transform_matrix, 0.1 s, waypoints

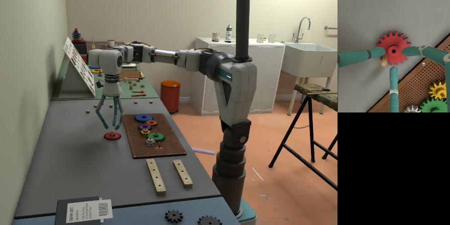R 558 -125 55, 0 0 -100, -100 -6 0, 33, tips 0 -23 199, 20 12 199, -20 12 200. Base. Camera 795 1098 625, -35 -86 -37, -93 35 6
matrix: 0.061 -0.998 -0.001 0.558 -0.998 -0.061 0.001 -0.125 -0.001 0.001 -1.000 0.055; gripper: 0.033; thumb: 0.000 -0.023 0.199; index: 0.020 0.012 0.199; middle: -0.020 0.012 0.200
base: 0.000 0.000 0.000

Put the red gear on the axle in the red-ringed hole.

matrix: 0.059 -0.998 -0.001 0.558 -0.998 -0.059 0.000 -0.125 0.000 0.001 -1.000 0.029; middle: -0.020 0.011 0.199
base: 0.000 -0.001 0.000
